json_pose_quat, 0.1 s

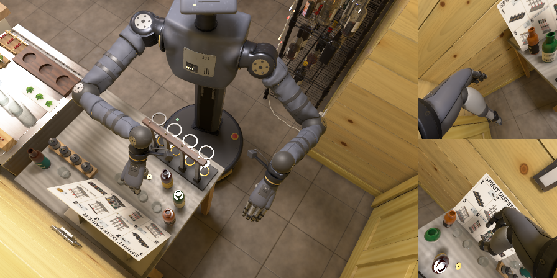R 590 -61 272, -7 1 -100, 100 -5 -7, 23, tips 15 21 124, 15 73 125, 6 43 74, -10 40 66, -22 39 60. L 521 340 242, 0 0 -100, -97 26 0, 96, tips 15 12 123, 21 -106 124, 4 -106 125, -13 -107 122, -28 -104 102. Base. Camera 885 224 1463, -41 -8 -91, -29 96 4
{"right": {"position": [0.590, -0.061, 0.272], "rotation": [0.028, -0.725, -0.688, 0.020], "gripper": 0.023, "thumb": [0.015, 0.021, 0.124], "index": [0.015, 0.073, 0.125], "middle": [0.006, 0.043, 0.074], "ring": [-0.010, 0.040, 0.066], "little": [-0.022, 0.039, 0.060]}, "left": {"position": [0.521, 0.340, 0.242], "rotation": [0.001, -0.608, 0.794, 0.000], "gripper": 0.096, "thumb": [0.015, 0.012, 0.123], "index": [0.021, -0.106, 0.124], "middle": [0.004, -0.106, 0.125], "ring": [-0.013, -0.107, 0.122], "little": [-0.028, -0.104, 0.102]}, "base": [0.000, 0.000, 0.000]}

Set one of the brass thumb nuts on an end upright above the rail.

{"right": {"position": [0.581, -0.070, 0.241], "rotation": [0.048, -0.624, -0.779, 0.028], "gripper": 0.022, "thumb": [0.015, 0.020, 0.125], "index": [0.016, 0.072, 0.126], "ring": [-0.010, 0.040, 0.067]}, "left": {"position": [0.520, 0.340, 0.242]}, "base": [0.000, 0.000, -0.001]}
